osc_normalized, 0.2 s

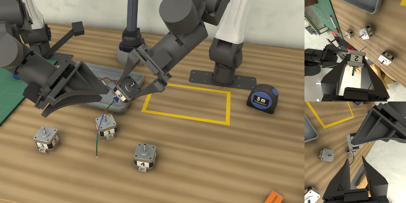R 371 42 145, 3 80 -59, 24 57 79, 38. L 333 89 133, 49 -65 -58, 24 74 -62, 42. Camera 797 250 509, -75 -17 -64, -22 97 0

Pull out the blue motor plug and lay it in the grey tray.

[0.000, 0.010, -0.011, -0.004, 0.012, -0.004, -0.01, 0.001, -0.001, 0.002, 0.000, 0.000, 0.000, 0.16]
